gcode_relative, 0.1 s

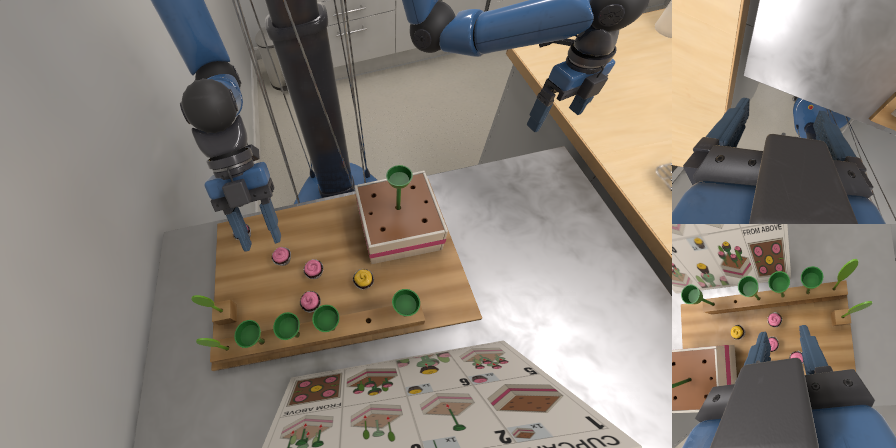R 569 -125 219, 58 4 -82, 7 -100 0, 44. L 376 512 147, 0 0 -100, 21 -98 0, 94. Base. Camera 860 34 697, -52 -5 -86, 15 98 -15

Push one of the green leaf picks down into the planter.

T1 G91 G1 X7.0 Y-21.7 Z-0.6 A0.0 B-0.7 C-0.4 S43.6
